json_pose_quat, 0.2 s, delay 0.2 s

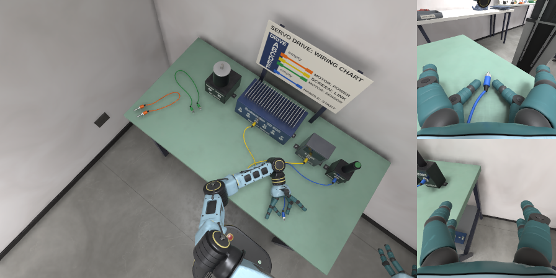R 480 -358 144, 83 19 -53, 22 -98 0, 112, tips 19 -66 131, 19 66 131, -19 66 131, -19 -66 131. L 365 53 27, -62 -72 -31, -76 65 0, 112, tips 19 86 120, 19 -86 120, -19 -18 132, -19 18 131. Base. Camera 132 296 1187, 24 20 -95, 62 -78 0
{"right": {"position": [0.480, -0.358, 0.144], "rotation": [0.054, -0.869, -0.097, -0.482], "gripper": 0.112, "thumb": [0.019, -0.066, 0.131], "index": [0.019, 0.066, 0.131], "middle": [-0.019, 0.066, 0.131], "ring": [-0.019, -0.066, 0.131]}, "left": {"position": [0.365, 0.053, 0.027], "rotation": [0.533, 0.340, -0.735, 0.247], "gripper": 0.112, "thumb": [0.019, 0.086, 0.120], "index": [0.019, -0.086, 0.120], "middle": [-0.019, -0.018, 0.132], "ring": [-0.019, 0.018, 0.131]}, "base": [0.000, 0.000, 0.000]}

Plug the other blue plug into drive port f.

{"left": {"position": [0.364, 0.053, 0.027], "thumb": [0.019, 0.085, 0.120], "middle": [-0.019, -0.018, 0.131], "ring": [-0.019, 0.019, 0.131]}}
